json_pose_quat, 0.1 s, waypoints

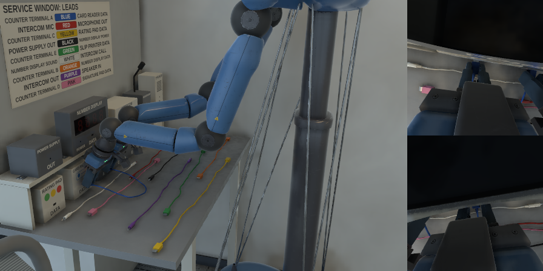R 599 103 52, 42 -2 -91, -5 -100 0, 29. L 604 240 50, 45 -2 -89, -4 -100 0, 17. Base. Camera -77 1392 655, 22 -92 -32, -97 -24 1
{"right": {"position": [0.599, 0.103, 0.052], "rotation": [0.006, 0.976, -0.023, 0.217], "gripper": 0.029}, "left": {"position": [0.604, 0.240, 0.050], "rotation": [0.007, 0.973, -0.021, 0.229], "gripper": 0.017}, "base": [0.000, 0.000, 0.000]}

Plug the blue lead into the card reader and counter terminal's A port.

{"right": {"position": [0.600, 0.103, 0.051], "rotation": [0.008, 0.976, -0.023, 0.214]}, "left": {"position": [0.618, 0.239, 0.051], "rotation": [0.006, 0.971, -0.021, 0.236], "gripper": 0.000}}
